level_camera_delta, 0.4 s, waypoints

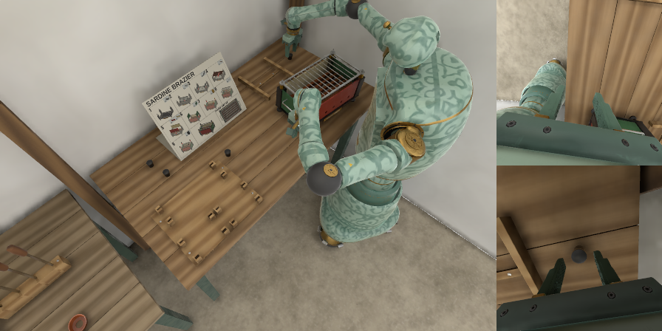R 195 1067 1377, -1 100 -1, 69 1 72, 50. L 164 917 671, 0 100 0, -62 0 79, 51. Base. Camera 1912, -3 85 52, 100 4 0

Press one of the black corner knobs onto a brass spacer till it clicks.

R500528500501500500500 L500500500500501500500 B500499501
